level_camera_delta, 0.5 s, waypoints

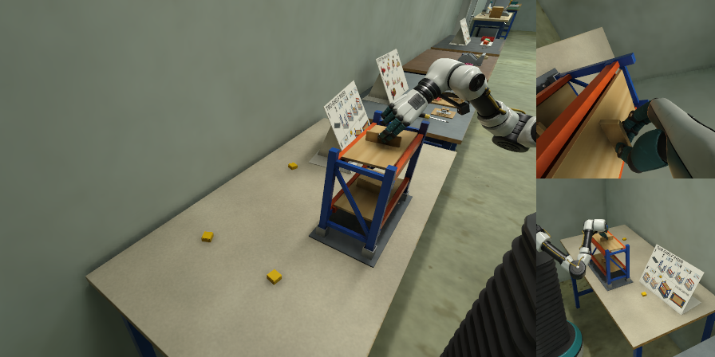R 339 378 791, -48 84 27, -56 -6 -82, 3, tips 16 40 123, 23 58 125, 7 58 125, -10 42 56, -22 42 51. Base. Camera 679, 0 56 83, 100 0 0

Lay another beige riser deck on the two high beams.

R502510498505500506497t501513495i499492497m499493496r500500500l500500500 B500500500
